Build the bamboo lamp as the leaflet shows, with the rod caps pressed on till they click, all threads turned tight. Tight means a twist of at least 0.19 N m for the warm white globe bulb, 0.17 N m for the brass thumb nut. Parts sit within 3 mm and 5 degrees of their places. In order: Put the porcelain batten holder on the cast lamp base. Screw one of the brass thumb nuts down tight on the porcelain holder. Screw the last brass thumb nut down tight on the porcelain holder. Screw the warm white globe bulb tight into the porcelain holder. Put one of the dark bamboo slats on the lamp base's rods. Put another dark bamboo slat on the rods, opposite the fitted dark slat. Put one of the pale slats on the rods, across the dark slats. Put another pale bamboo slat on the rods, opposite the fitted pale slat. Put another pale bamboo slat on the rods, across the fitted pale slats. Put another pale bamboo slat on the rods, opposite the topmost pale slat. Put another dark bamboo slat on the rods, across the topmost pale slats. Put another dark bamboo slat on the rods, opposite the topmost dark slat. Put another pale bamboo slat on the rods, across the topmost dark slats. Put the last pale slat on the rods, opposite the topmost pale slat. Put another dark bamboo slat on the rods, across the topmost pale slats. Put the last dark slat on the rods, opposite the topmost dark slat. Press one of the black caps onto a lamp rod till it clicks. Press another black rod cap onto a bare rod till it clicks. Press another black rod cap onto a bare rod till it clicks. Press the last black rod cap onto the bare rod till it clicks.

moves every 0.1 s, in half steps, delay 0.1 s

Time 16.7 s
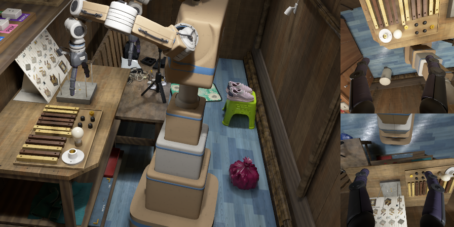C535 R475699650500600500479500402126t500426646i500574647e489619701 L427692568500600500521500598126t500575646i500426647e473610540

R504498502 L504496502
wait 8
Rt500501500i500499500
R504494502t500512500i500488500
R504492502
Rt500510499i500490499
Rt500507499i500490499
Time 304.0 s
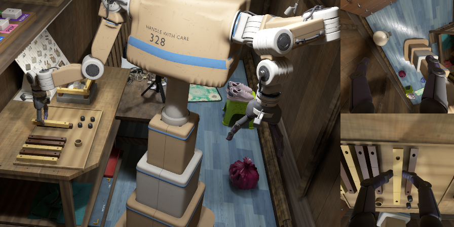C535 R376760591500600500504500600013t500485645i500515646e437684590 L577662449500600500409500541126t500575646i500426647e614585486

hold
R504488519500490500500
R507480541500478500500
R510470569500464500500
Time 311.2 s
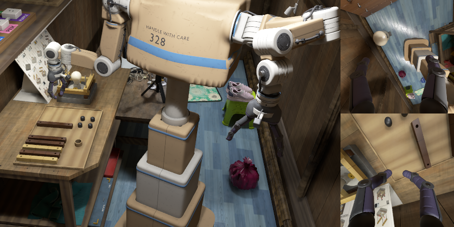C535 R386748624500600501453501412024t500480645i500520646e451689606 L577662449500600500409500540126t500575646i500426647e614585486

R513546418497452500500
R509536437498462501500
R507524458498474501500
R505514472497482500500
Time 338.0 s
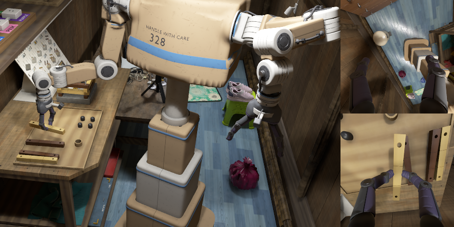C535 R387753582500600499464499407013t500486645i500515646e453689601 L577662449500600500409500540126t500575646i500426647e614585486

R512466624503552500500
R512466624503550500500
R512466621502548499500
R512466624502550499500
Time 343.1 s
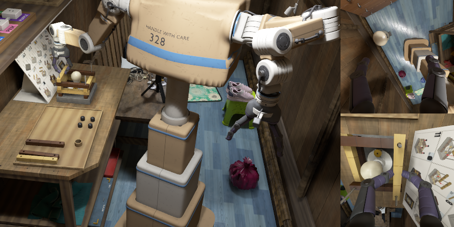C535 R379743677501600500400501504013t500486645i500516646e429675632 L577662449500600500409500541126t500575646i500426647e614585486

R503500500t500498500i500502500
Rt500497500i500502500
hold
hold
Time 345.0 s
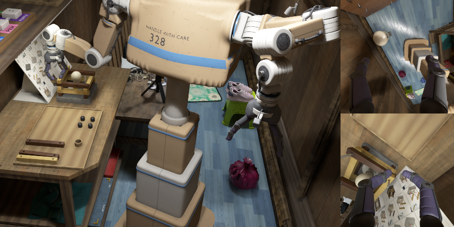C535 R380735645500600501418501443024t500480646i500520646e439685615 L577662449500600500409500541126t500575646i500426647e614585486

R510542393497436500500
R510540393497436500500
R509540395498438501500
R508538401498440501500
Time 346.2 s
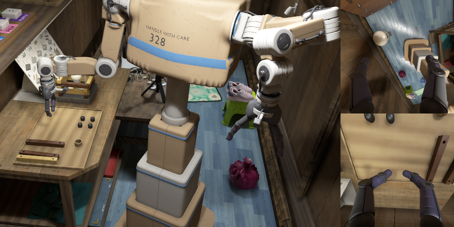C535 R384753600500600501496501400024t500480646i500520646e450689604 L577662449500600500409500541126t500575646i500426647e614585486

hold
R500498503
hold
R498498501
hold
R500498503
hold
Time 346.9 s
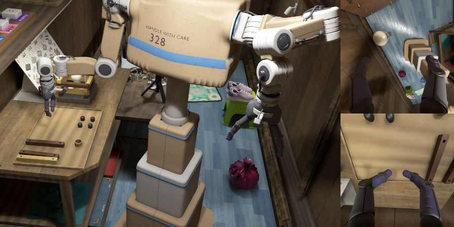C535 R383753600500600501496501400024t500480646i500520646e450689604 L577662449500600500409500541126t500575646i500426647e614585486

B503501500
B510504501
B520508501
B529511502
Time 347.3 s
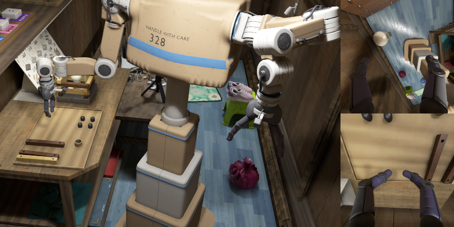C535 R383753597500600500496500400024t500480646i500520646e449689602 L577661447500600500409500540126t500575646i500426647e614585484

R501498494500500500500 B535514502
R502498496 B537514502
B535513502
B528511502
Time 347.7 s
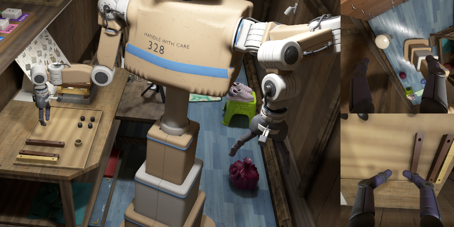C535 R382753580500600500497500400024t500480646i500520646e448689587 L577662430500600501408500540126t500575646i500426647e614585470

B519508502
hold
hold
hold
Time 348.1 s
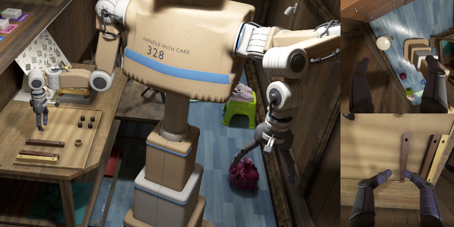C535 R382753573500600500497500400024t500480646i500520646e449689577 L578662424500600500408500540126t500575646i500426647e615585462

hold
hold
hold
hold
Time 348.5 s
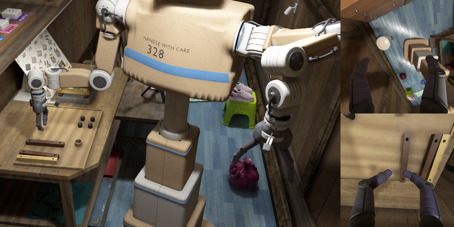C535 R382753573500600500497500400024t500480646i500520646e448689578 L577662424500600500408500539126t500575646i500426647e614585462

hold
hold
hold
R502498499t500501500i500499500
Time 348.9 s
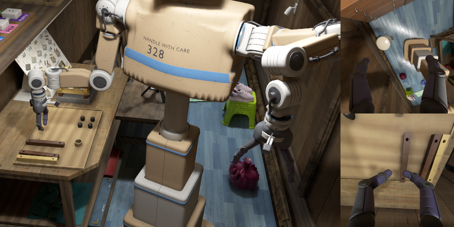C535 R382753573500600500497500400024t500480646i500520646e448689578 L577662424500600500408500539126t500575646i500426647e614585462

R501502484t500502499i500497499
R502506464t500506498i500491497
R505512438t500502500i500497500
R507516419t500504499i500494498
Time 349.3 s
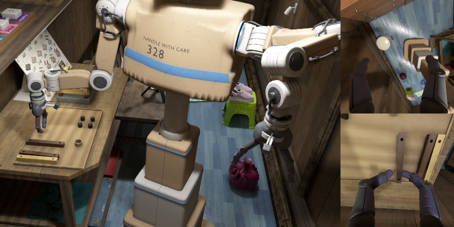C535 R382754567500600500497500400015t500483645i500515645e448689577 L577662424500600500408500539126t500575646i500426647e614585462

R506520408t500497501i500504502
R506518408t500497501
R506514422
R506510442
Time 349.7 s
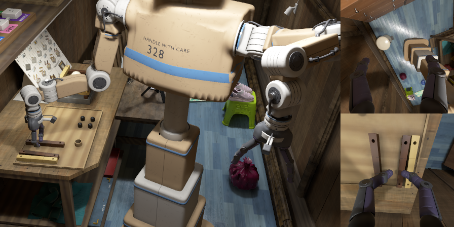C535 R383759548500600501497501400019t500482646i500517646e445688575 L577662424500600500408500539126t500575646i500426647e614585462

R502506464i500501500
R501504474
R502500486
R501500492
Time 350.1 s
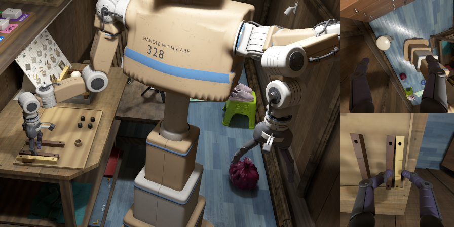C535 R384760540500600501497501400021t500481646i500518647e442687572 L577662424500600500408500539126t500575646i500426647e614585462

hold
hold
hold
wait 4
R502504513503500500500
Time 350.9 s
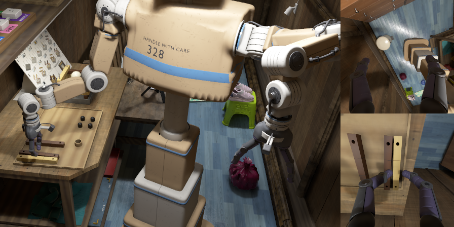C535 R384761539500600500497500400021t500481646i500519647e442687571 L577662424500600500408500539126t500575646i500426647e614585462

R501510526506500501500
R502516538507500500500
R502520540509500499500
R501520529507500500500
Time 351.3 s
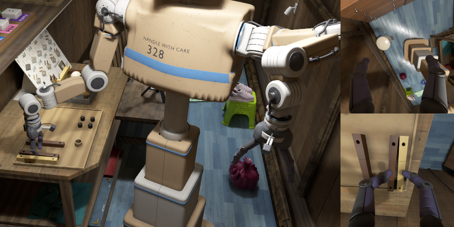C535 R384764545500600505497505400021t500481646i500519647e441687574 L577662424500600500408500539126t500575646i500426647e614585462

R500516514
R500508507
hold
R501498502
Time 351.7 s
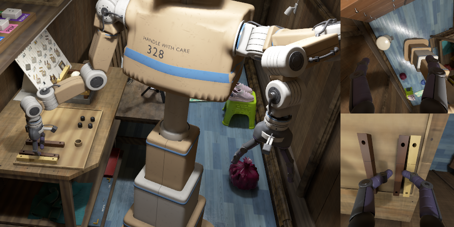C535 R384767548500600507497507400021t500481646i500519647e440687575 L577662424500600500408500539126t500575646i500426647e614585462

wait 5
R501500504
R500500507
R500500510
R501500512
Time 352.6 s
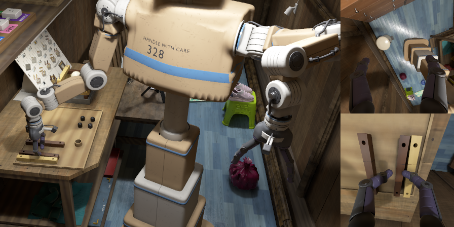C535 R384767548500600507497507400021t500481646i500519647e440687575 L577662424500600500408500539126t500575646i500426647e614585462

R503502510
R503502510
R503500510
R501500512
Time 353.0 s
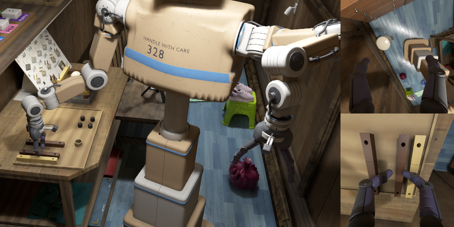C535 R384767550500600507497507400021t500481646i500519646e441687576 L577662424500600500408500539126t500575646i500426647e614585462

R500500510
hold
hold
Ri500500501
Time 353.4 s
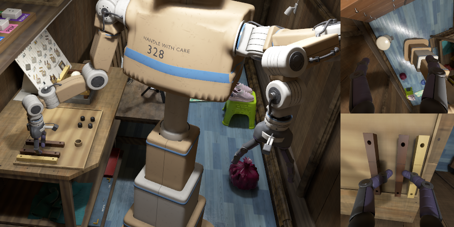C535 R384767551500600507497507400021t500481646i500519646e441687577 L577662424500600500408500539126t500575646i500426647e614585462

hold
R500490500
R501478494
R501470480496500501500t500499500i500501500
R501472460493502500500
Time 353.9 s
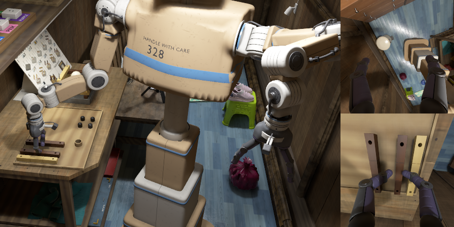C535 R384765550500600507497507400021t500481646i500519647e442687577 L577662424500600500408500539126t500575646i500426647e614585462

R501478453492502499500t500499500
R499486464493500500500
R499492478
R501494487497500500500
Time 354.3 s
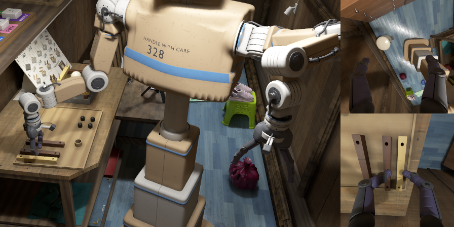C535 R384761542500600501497501400023t500480646i500520647e442687573 L577662424500600500408500539126t500575646i500426647e614585462

R500496493
hold
hold
hold
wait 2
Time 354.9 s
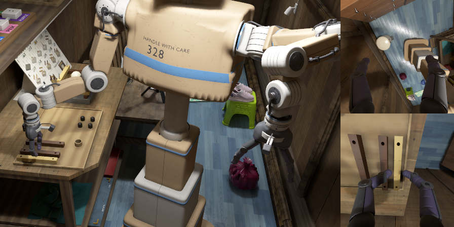C535 R384761540500600500496500400023t500480646i500520647e442687571 L577662424500600500408500539126t500575646i500426647e614585462

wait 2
R501512502
R501528502
R501534502
R501530502
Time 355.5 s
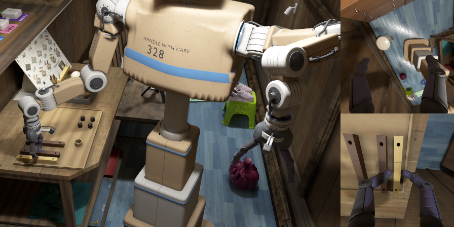C535 R384765540501600501496501400023t500480646i500520647e441687571 L577662424500600500408500539126t500575646i500426647e614585462

R502524499
R500518497t500505500i500494499
R500510500
R500504500t500505500i500494500
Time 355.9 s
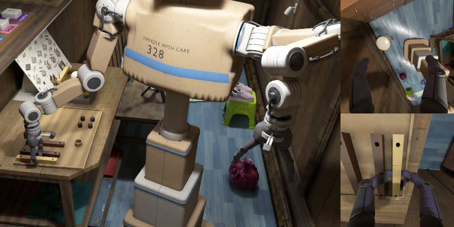C535 R384770539501600501496501400019t500482646i500517647e438686571 L577662424500600500408500539126t500575646i500426647e614585462

Rt500504499i500494498
Rt500513494i500480491
Rt500522488i500468482
R501496502t500525487i500465480
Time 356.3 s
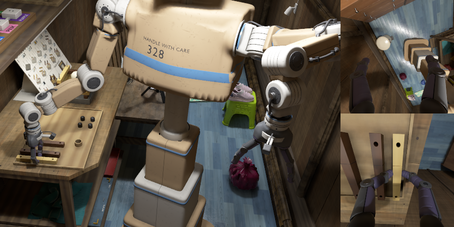C535 R384771539500600500496500400014t500484646i500515646e438686570 L577662424500600500408500539126t500575646i500426647e614585462

R501490502i500465480
R502482503
R501466502
R502456503
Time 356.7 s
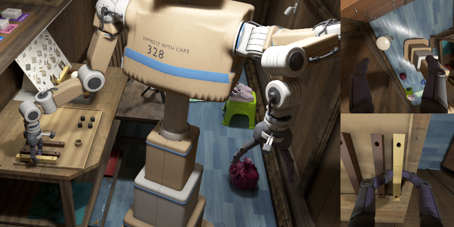C535 R384768539500600500496500400013t500485645i500515646e439686571 L577662424500600500408500539126t500575646i500426647e614585462

R501456502
R501464502
R498478501
hold
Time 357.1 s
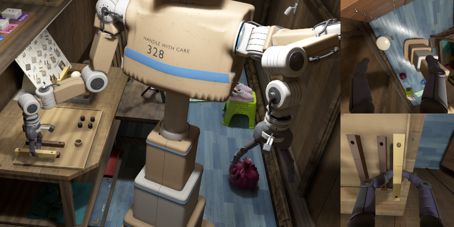C535 R384760539500600500496500400013t500485645i500515646e442687571 L577662424500600500408500539126t500575646i500426647e614585462

hold
hold
R505492524500506500500
R509486547500514500500
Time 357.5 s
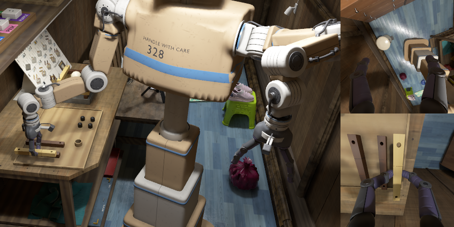C535 R384760539500600500496500400013t500485645i500515646e442687571 L577662424500600500408500539126t500575646i500426647e614585462

R515482573500524500500
R517478596500532500500
R519474609500536500500
R520472618500538500500
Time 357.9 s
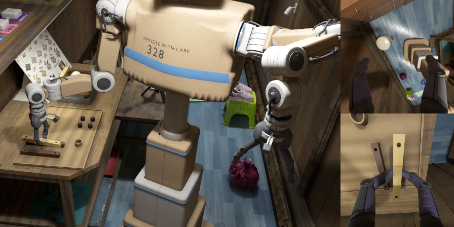C535 R387756556500600500477500403013t500485645i500515646e449689575 L577662424500600500408500539126t500575646i500426647e614585462

R519472617501538502500
R519472617503540500500
R519472617502540499500
R519472617502538499500
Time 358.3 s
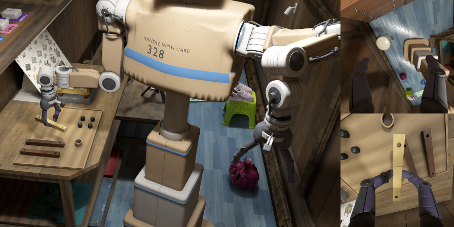C535 R391750581500600500451500413013t500485645i500515646e458690577 L577662424500600500408500539126t500575646i500426647e614585462

R519472617502538499500
R518472619502540499500
R516472616502538499500
R516472616502538499500
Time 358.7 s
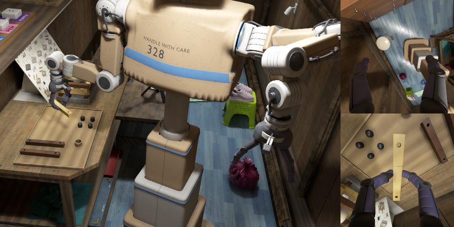C535 R396744608500600500426500433013t500485645i500515646e456689578 L577662424500600500408500539126t500575646i500426647e614585462

R514470617503538500500
R514470617503538500500
R516470616502538499500
R517470618502540499500
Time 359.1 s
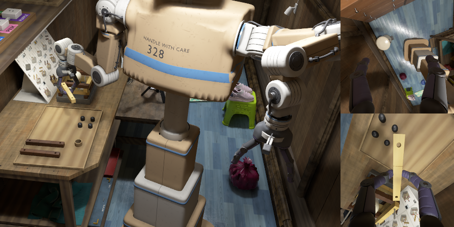C535 R399739629500600500412500453013t500485645i500515646e450689584 L577662424500600500408500539126t500575646i500426647e614585462

R516470616502540499500
R516470616502538499500
R518470615502536499500
R520472611503536500500
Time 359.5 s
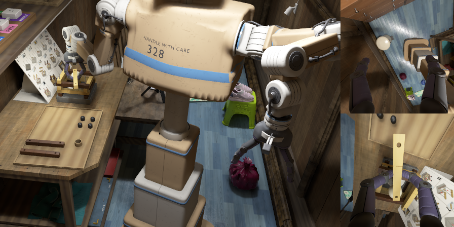C535 R402734654500600500402500479013t500485645i500515646e443685599 L577662424500600500408500539126t500575646i500426647e614585462

R519476597503534500500
R519482575500526500500
R514488551500518500500
R510492535503510500500
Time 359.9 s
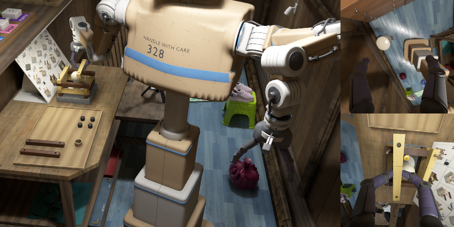C535 R406730672500600499400500501013t500485645i500515646e440677613 L577662425500600500408500539126t500575646i500426647e614585462

R505494521503506500500
R505496514502504499500
hold
hold
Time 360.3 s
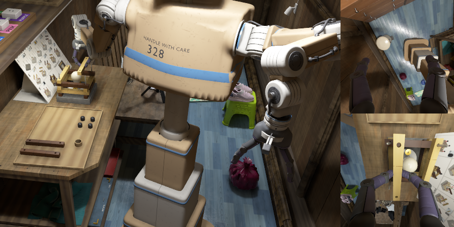C535 R407729676501600500400501506013t500485645i500515646e439675617 L577662424500600500408500539126t500575646i500426647e614585462

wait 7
R503498500i500464479
hold
hold
hold
R513498501
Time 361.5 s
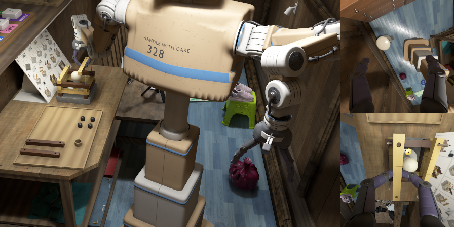C535 R407729676501600501400501506013t500485645i500515646e439675617 L577662424500600500408500539126t500575646i500426647e614585462

R529498499
R537504496
R528510498
R517516500
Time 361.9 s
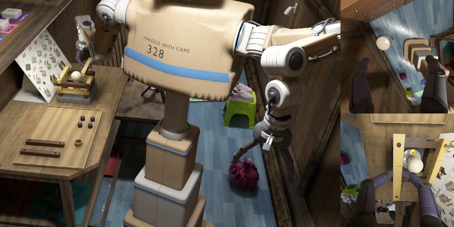C535 R412730675501600501400500506013t500485645i500515646e442677615 L577662424500600500408500539126t500575646i500426647e614585462

R507518503
R501516502
hold
hold
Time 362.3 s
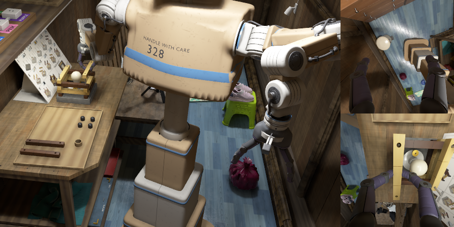C535 R413734675501600500400501506013t500485645i500515646e443677615 L577662424500600500408500539126t500575646i500426647e614585462

hold
R503482500
R501468502
R492468503
